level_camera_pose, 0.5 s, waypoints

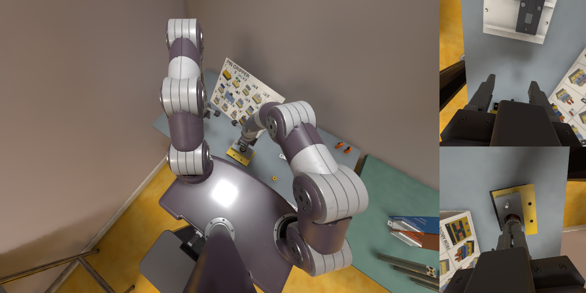R 132 780 327, 0 100 0, -57 0 -82, 9. L -90 771 472, 0 100 1, 58 -1 81, 65. Base. Camera 919, 0 92 38, 100 0 0
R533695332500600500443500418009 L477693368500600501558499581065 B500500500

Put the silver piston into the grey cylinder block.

R533699332500600500442500418000
